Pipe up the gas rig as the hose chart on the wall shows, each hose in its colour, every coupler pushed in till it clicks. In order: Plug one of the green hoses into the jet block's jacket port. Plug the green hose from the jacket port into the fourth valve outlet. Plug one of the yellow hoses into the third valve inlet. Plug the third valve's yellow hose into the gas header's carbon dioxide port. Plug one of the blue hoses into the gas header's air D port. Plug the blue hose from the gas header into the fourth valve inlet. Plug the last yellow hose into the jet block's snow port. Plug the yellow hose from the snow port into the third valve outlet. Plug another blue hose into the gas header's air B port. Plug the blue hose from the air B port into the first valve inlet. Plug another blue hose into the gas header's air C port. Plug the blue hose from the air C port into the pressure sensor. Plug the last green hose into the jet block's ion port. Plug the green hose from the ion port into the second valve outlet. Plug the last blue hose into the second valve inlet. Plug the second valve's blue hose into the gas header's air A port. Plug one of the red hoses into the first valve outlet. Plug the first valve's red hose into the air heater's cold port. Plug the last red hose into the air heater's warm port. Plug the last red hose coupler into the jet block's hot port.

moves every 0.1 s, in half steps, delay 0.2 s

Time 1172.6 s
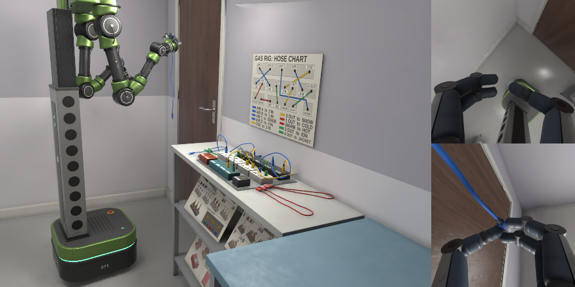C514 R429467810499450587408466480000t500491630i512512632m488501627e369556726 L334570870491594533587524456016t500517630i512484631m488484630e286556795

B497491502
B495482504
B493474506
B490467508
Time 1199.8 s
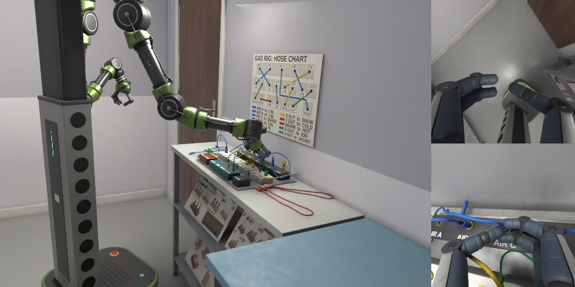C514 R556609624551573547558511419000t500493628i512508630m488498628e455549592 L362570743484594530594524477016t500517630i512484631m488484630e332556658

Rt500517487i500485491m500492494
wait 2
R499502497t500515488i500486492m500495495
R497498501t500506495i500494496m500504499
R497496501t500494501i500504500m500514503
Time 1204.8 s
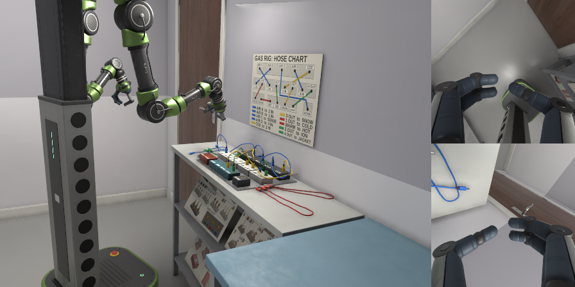C514 R500575703487557581431436534016t500483630i512516630m488516630e432555610 L363570743483594531594524477016t500517630i512484631m488484630e332556658

R514624543481456466500
R513628536481458466500
R511626531483462467500
R507610522487468473500
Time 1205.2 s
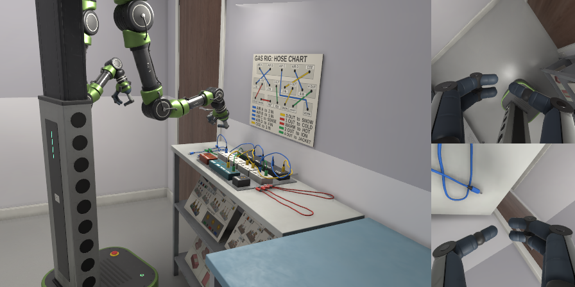C514 R502594711479569570412455518016t500483630i512516630m488516630e437553616 L363570743483594531594524477016t500517630i512484631m488484630e332556658

R503586511490476479500
R503552504
R500526500497494492500
hold
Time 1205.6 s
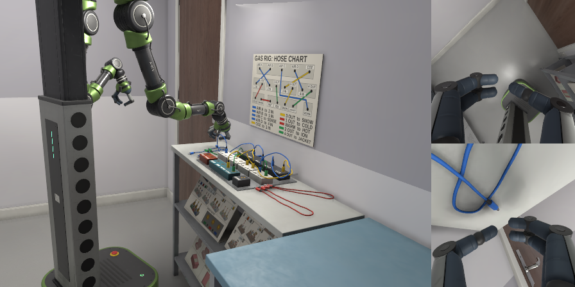C514 R503611714478576561405468505016t500483630i512516630m488516630e439551619 L363570743483594530594524477016t500517630i512484631m488484630e332556658

hold
hold
hold
hold
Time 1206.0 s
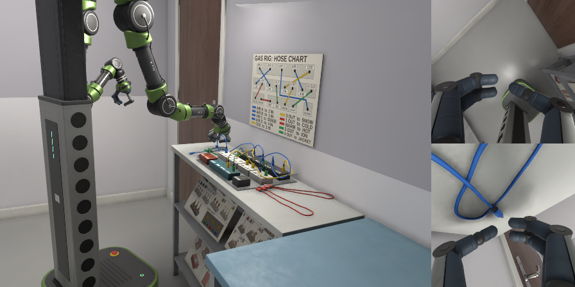C514 R503614714479578559404472503016t500483630i512516630m488516630e440551620 L363570743483594531594524477016t500517630i512484631m488484630e332556658

R499500497
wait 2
R500508496500502500500
R500518496
R498526495500504500500
R500526496
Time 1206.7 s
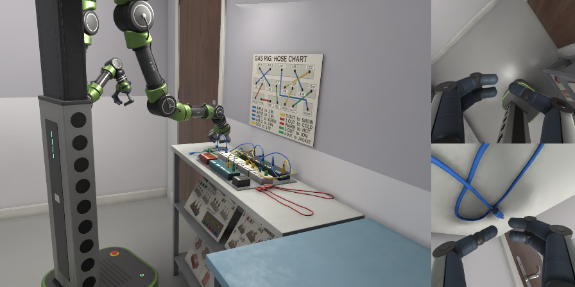C514 R503615714479578559404472503016t500483630i512516630m488516630e440551620 L363570743483594530594524477016t500517630i512484631m488484630e332556658

R499522497
R499518497500502500500
hold
hold
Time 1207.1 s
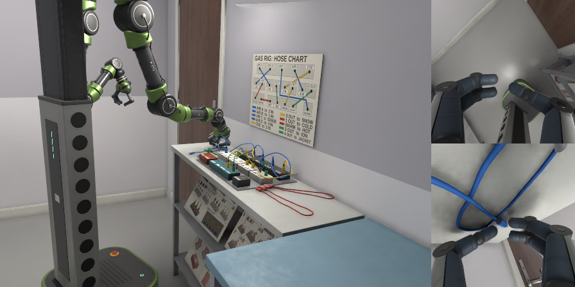C514 R503619714480578560404472505016t500483630i512516630m488516630e440551620 L363570743483594530594524477016t500517630i512484631m488484630e332556658

hold
R498504499499500502500t500504500i500496500m500496500
R498504499498500504500t500505500i500495500m500495500
R499506497499500506500i500495500
R499504497498500508500t500504500i500495500m500495500
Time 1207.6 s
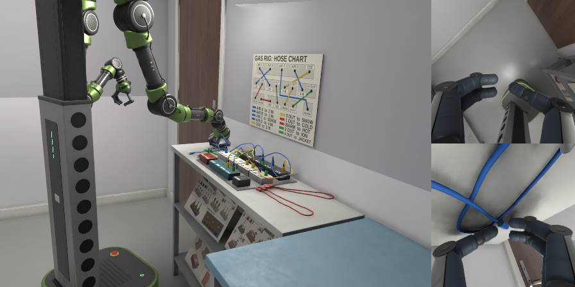C514 R504620714480578560404472505014t500484629i512516630m488515630e440551620 L363570743484594531594524477016t500517630i512484631m488484630e332556658

R499506497t500500501i500499500m500495500
R498506499496500507500i500500499m500495500
Rt500498501i500500499m500495500
Rm500495500
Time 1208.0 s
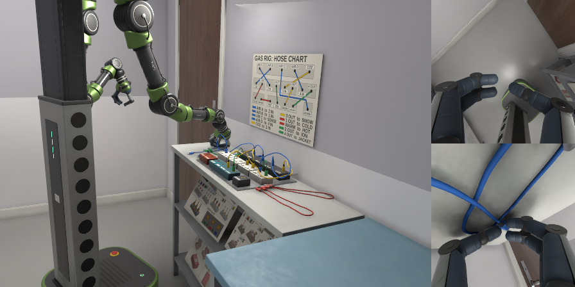C514 R504621714478577559405469506004t500489629i512512632m488509631e442550622 L363570743483594530594524477016t500517630i512484631m488484630e332556658

Rm500495500
Rm500495500
Rt500500501i500498499m500500499
Rt500501500i500497499m500500499
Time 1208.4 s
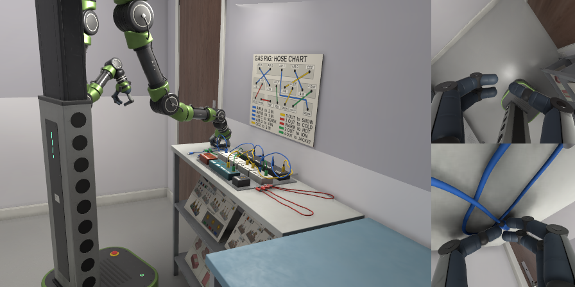C514 R504621714477578558406467506002t500489628i512513631m488504631e443550622 L363570743484594531594524477016t500517630i512484631m488484630e332556658

hold
hold
hold
Rt500501500i500497498
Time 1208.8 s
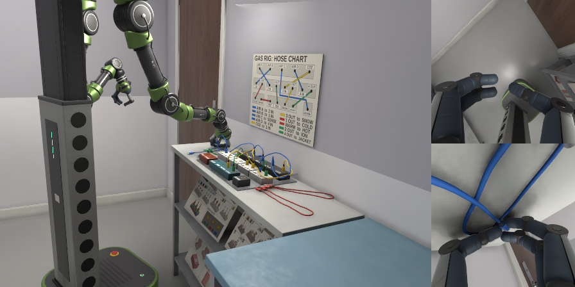C514 R504621714477578558406467506000t500490628i512513631m488502630e443550622 L363570743483594530594524477016t500517630i512484631m488484630e332556658

Rt500505498i500494497m500497498
Rt500508495i500491495m500494496
R496502498t500508495
R497496496t500507496i500490495m500495497
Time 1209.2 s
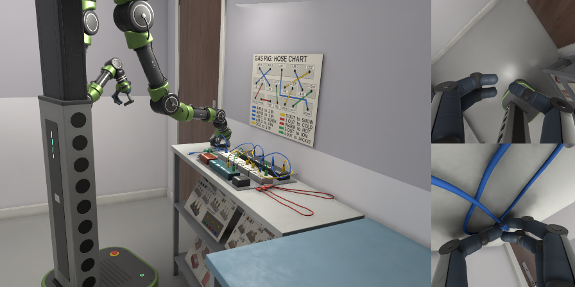C514 R504621714476578558406467506000t500491627i512513631m488502629e443550622 L363570743483594531594524477016t500517630i512484631m488484630e332556658

R497488496
R497478496
R498470499
R498468499
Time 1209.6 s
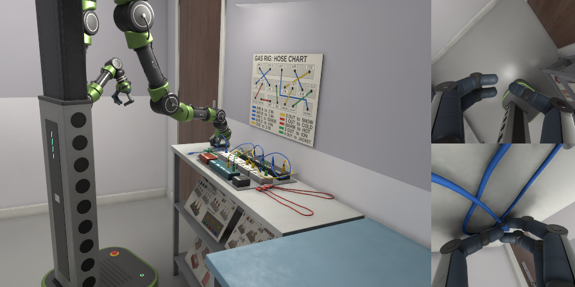C514 R504620714476578558406467506000t500492626i512513631m488500628e442550622 L363570743483594530594524477016t500517630i512484631m488484630e332556658

R498474499
R498482499
hold
hold
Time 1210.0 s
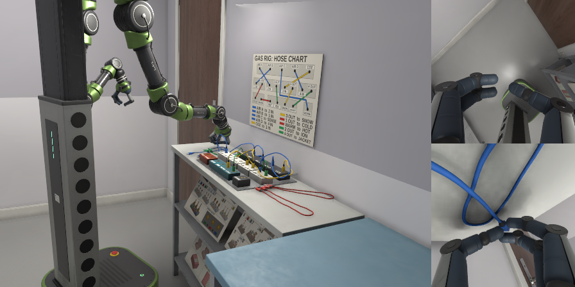C514 R504616714476578558406467506000t500492626i512513631m488500628e441550621 L363570743483594530594524477016t500517630i512484631m488484630e332556658

hold
hold
hold
hold
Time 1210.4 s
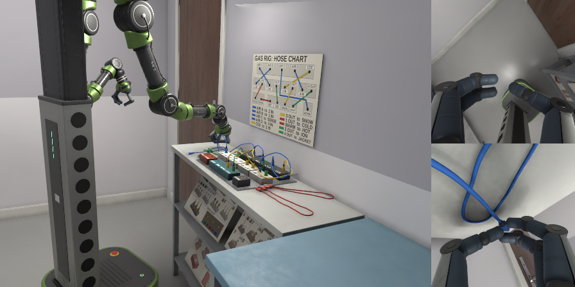C514 R504615714476578558406467506000t500492626i512513631m488500628e441550621 L363570743483594530594524477016t500517630i512484631m488484630e332556658

hold
hold
hold
hold
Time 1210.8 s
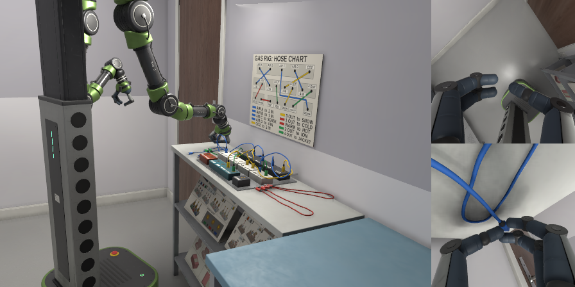C514 R504615714476578558406467506000t500492626i512513631m488500628e441550621 L363570743483594530594524477016t500517630i512484631m488484630e332556658

hold
hold
hold
hold
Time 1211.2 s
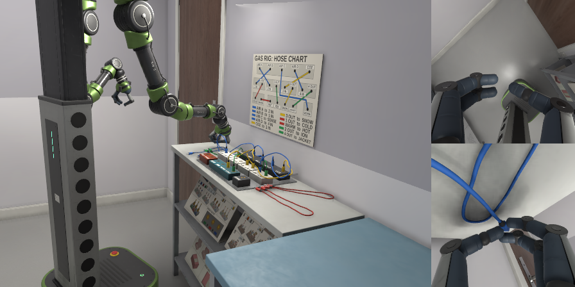C514 R504615714476578558406467506000t500492626i512513631m488500628e441550621 L363570743483594530594524477016t500517630i512484631m488484630e332556658

hold
hold
hold
hold
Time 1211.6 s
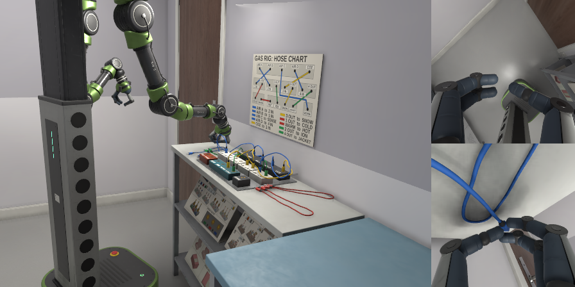C514 R504615714476578558406467506000t500492626i512513631m488500628e441550621 L363570743483594530594524477016t500517630i512484631m488484630e332556658

hold
hold
hold
hold
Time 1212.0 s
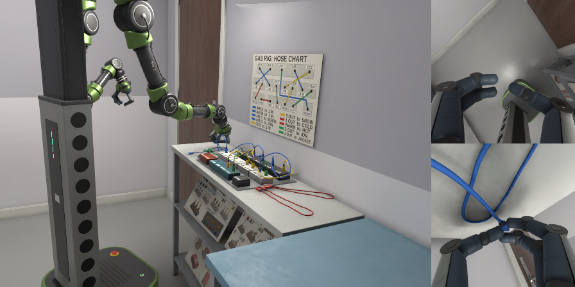C514 R504615714476578558406467506000t500492626i512513631m488500628e441550621 L363570743483594530594524477016t500517630i512484631m488484630e332556658

hold
hold
hold
hold
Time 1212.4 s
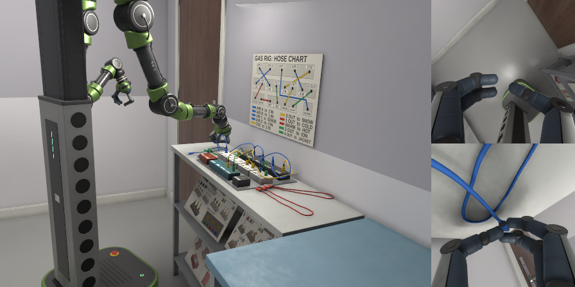C514 R504615714476578558406467506000t500492626i512513631m488500628e441550621 L363570743483594530594524477016t500517630i512484631m488484630e332556658

hold
hold
hold
hold
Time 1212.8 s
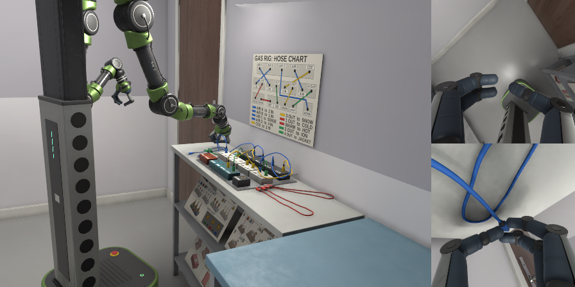C514 R504615714476578558406467506000t500492626i512513631m488500628e441550621 L363570743483594530594524477016t500517630i512484631m488484630e332556658

hold
hold
hold
hold
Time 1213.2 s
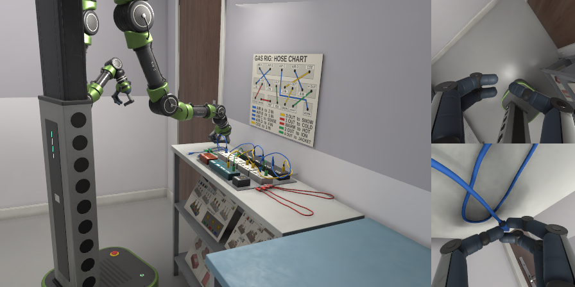C514 R504615714476578558406467506000t500492626i512513631m488500628e441550621 L363570743483594530594524477016t500517630i512484631m488484630e332556658

hold
hold
hold
hold
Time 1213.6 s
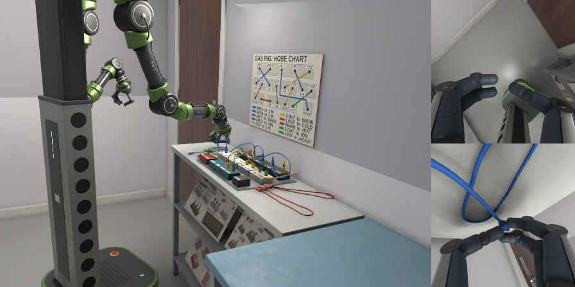C514 R504615714476578558406467506000t500492626i512513631m488500628e441550621 L363570743483594530594524477016t500517630i512484631m488484630e332556658

hold
R501474494503504504500
R504450488505512507500
R508418475510524516500
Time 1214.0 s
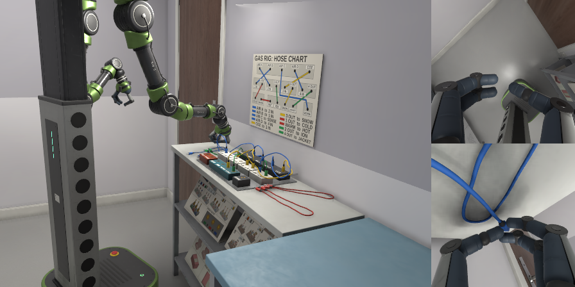C514 R504615714476578558406467506000t500492626i512513631m488500628e441550621 L363570743483594530594524477016t500517630i512484631m488484630e332556658

R511402461513536522500
R515390449519546530500
R515390445520552535500
R517392441522554536500
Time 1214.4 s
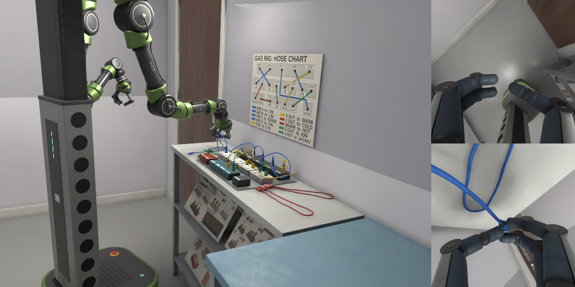C514 R505602710478572566411458517000t500492627i512513631m488500628e438553616 L363570743483594530594524477016t500517630i512484631m488484630e332556658

R517398441522556536500
R517404439522556536500
R519408440522556536500
R522414435522554536500
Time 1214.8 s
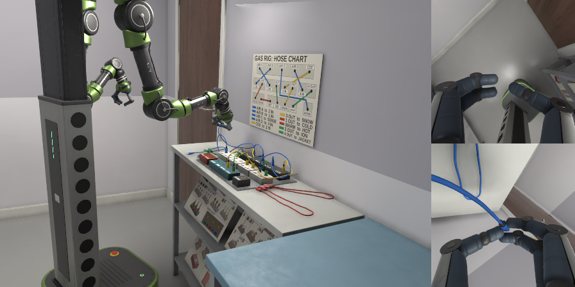C514 R508587702487562578427441534000t500492627i512513631m488500628e436554611 L363570743483594530594524477016t500517630i512484631m488484630e332556658

R524422431522554536500
R527434424523556534500
R531442422523556534500
R536452417523556534500
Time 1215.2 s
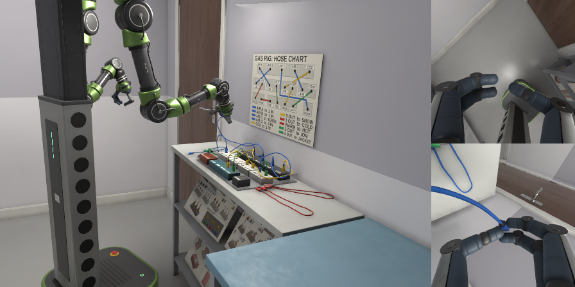C514 R512572692502550587453424545000t500492627i512513631m488500628e433555606 L363570743483594530594524477016t500517630i512484631m488484630e332556658

R540458413525556535500
R543468407525556535500
R546474402526556533500
R549482399526554533500
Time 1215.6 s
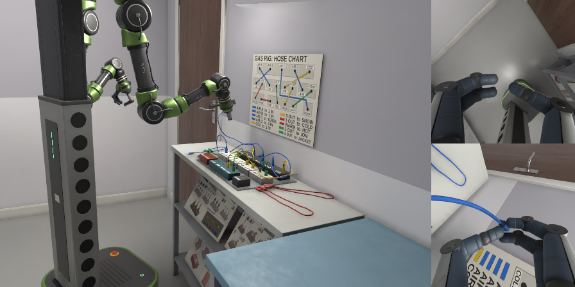C514 R519563677524539589489410543000t500492627i512513631m488500628e430556601 L363570743483594530594524477016t500517630i512484631m488484630e332556658

R551488396526554533500
R555494393526554533500
R555500391524554532500
R557504392524552532500
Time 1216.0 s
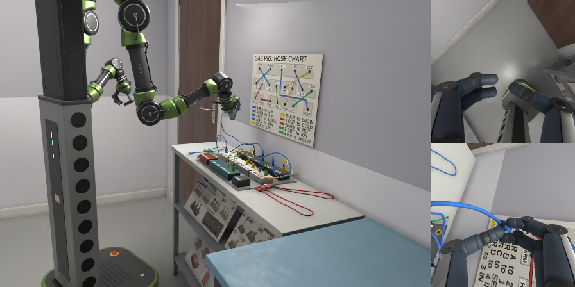C514 R527560663542534584514406531000t500492627i512513631m488500628e429557599 L363570743483594530594524477016t500517630i512484631m488484630e332556658

R558508390525550531500
R560512391525548531500
R558514390523546530500
R557516392524546528500
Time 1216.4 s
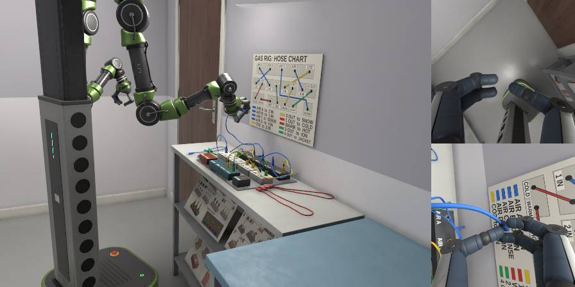C514 R537560645560532574538408510000t500492627i512513631m488500628e430556597 L363570743483594531594524477016t500517630i512484631m488484630e332556658

R557518392524544528500
R555520391524544528500
R554520390524544528500
R552520389526544529500
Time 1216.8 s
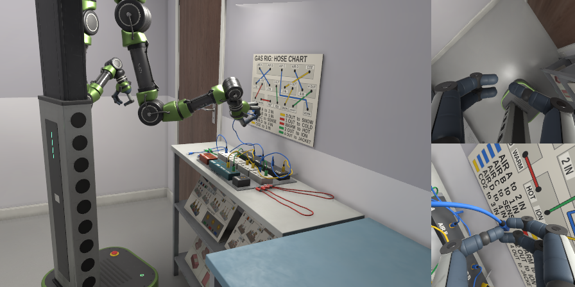C514 R548564625573535559554417482000t500492627i512513631m488500628e436555594 L363570743483594531594524477016t500517630i512484631m488484630e332556658

R550520389526542529500
R547518387528542528500
R541520384528542528500
R536520381528542528500
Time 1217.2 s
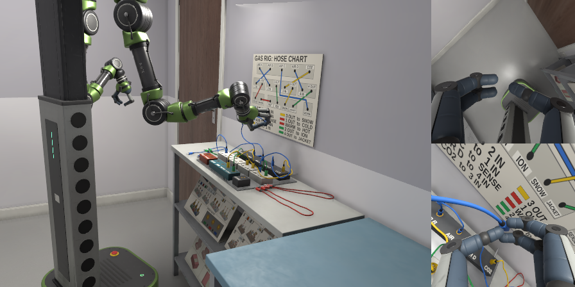C514 R557567609579539548559429461000t500492627i512513631m488500628e441554591 L363570743483594531594524477016t500517630i512484631m488484630e332556658

R531518381528542528500
R523518379528540528500
R514516379530540529500
R499516378530538529500
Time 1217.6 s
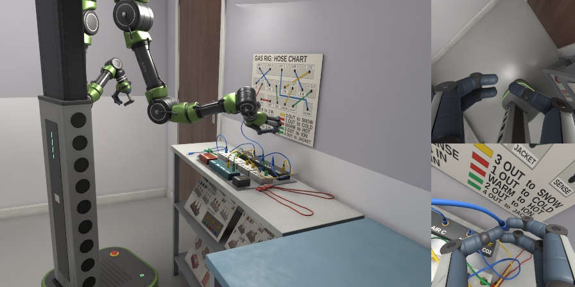C514 R564571589582545536557447437000t500492627i512513631m488500628e447552585 L363570743483594531594524477016t500517630i512484631m488484630e332556658

R483514379529536526500
R461512383528534525500
R443512392528532523500
R423514405528532523500
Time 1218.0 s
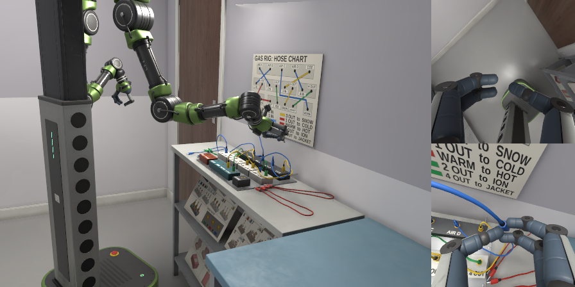C514 R565574569581553526548469418000t500492627i512513631m488500628e451549578 L363570742483594531594524477016t500517630i512484631m488484630e332556658

R409518420527530523500
R396522445526528520500
R386528473526524520500
R385530506523522516500
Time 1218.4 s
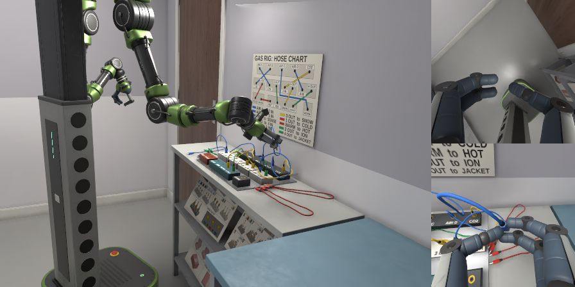C514 R554577552577560521534488407000t500492627i512513631m488500628e447550574 L363570742483594531594524477016t500517630i512484631m488484630e332556659

R388534530520518514500
R394540549519516512500
R399550556519514512500
R415568556519514512500
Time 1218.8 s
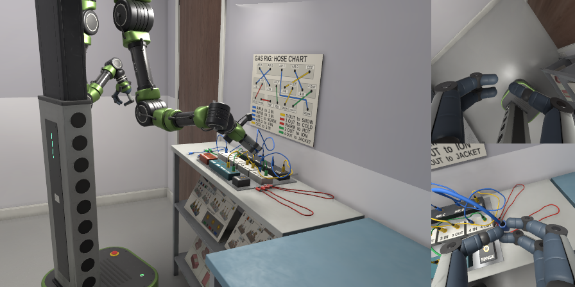C514 R536582551573565520522504403000t500492627i512513631m488500628e435554579 L363570742483594531594524477016t500517630i512484631m488484630e332556659

R433582549519516512500
R458582535517514511500
R478572520513510509500
R493546510508506506500
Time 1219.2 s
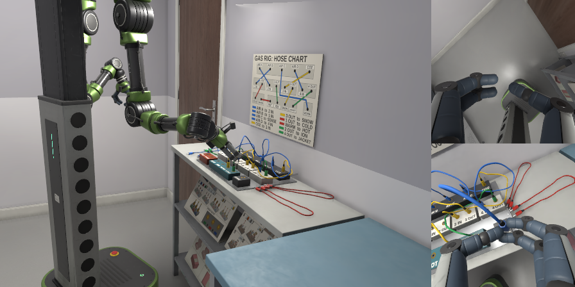C514 R520594560570568520512517402000t500492627i512513631m488500628e420557592 L363570743483594531594524477016t500517630i512484631m488484630e332556659

hold
R499506502
hold
hold
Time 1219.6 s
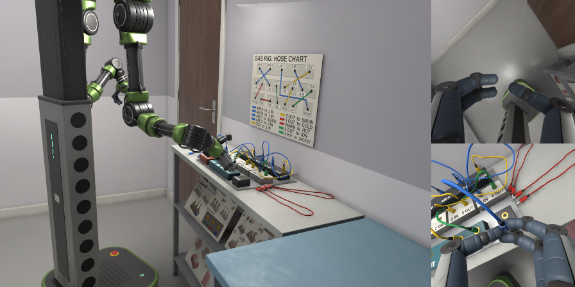C514 R519602562569569521508522403000t500492627i512513631m488500628e420557592 L363570742483594531594524477016t500517630i512484631m488484630e332556659

hold
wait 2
R510502503
R521506506499498502500
R533510510496498503500
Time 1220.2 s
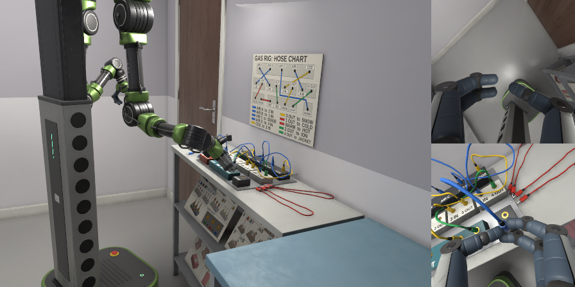C514 R519602562569570521508522403000t500492627i512513631m488500628e420557592 L363570743483594531594524477016t500517630i512484631m488484630e332556659

R536512509
R535514511494498504500
R531516509494500504500
R524516510494498504500
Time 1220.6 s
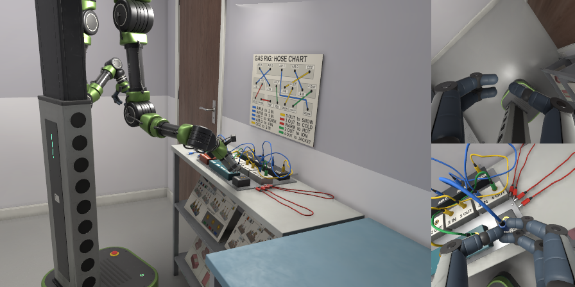C514 R523603564568571521508521402000t500492627i512513631m488500628e422557591 L363570743483594531594524477016t500517630i512484631m488484630e332556659

R516518508494500504500
R509514505
R505512503497500501500
R501510503
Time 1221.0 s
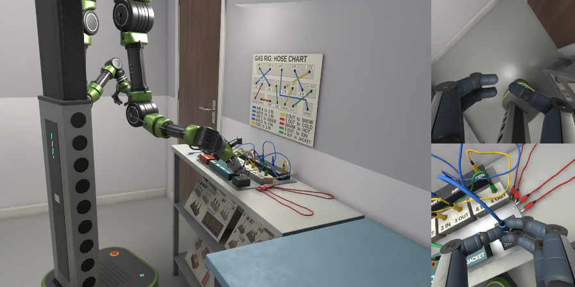C514 R528607565566573518508517402000t500492627i512513631m488500628e425557589 L363570743483594531594524477016t500517630i512484631m488484630e332556659

R499508502
R497508501498500504500
R496508498495500506500
R495508497493500510500
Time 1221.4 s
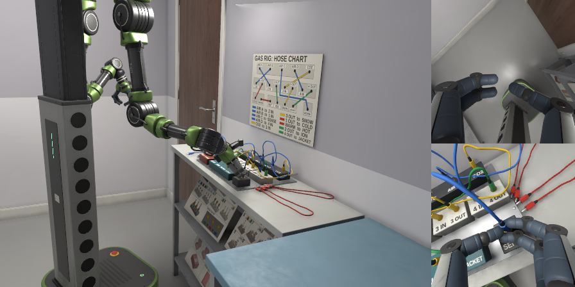C514 R529609566566573518508516402000t500492627i512513631m488500628e425557589 L363570743483594531594524477016t500517630i512484631m488484630e332556659

R493508496492500512500
R495506497495500511500
R495506497496500507500
hold
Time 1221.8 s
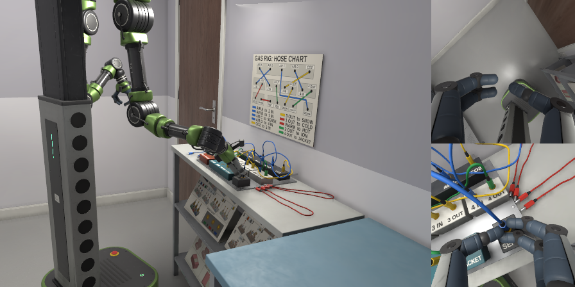C514 R529609565563576515508513401000t500492627i512513631m488500628e426557589 L363570743483594531594524477016t500517630i512484631m488484630e332556658

hold
hold
R496504498493500510500
R496504498489500517500
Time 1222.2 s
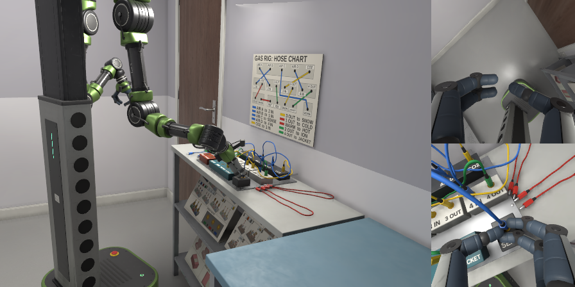C514 R528610565561578514508512401000t500492627i512513631m488500628e426557589 L363570743483594531594524477016t500517630i512484631m488484630e332556658

R498506499489500517500
R499508497
R496508498
R494508499
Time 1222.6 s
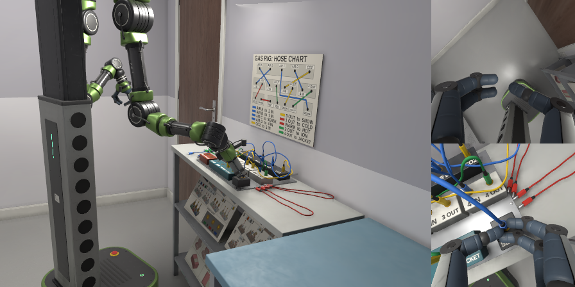C514 R528610565556582511507508401000t500492627i512513631m488499628e427557589 L363570743483594531594524477016t500517630i512484631m488484630e332556659

hold
R495504502
R497504501
R499504502
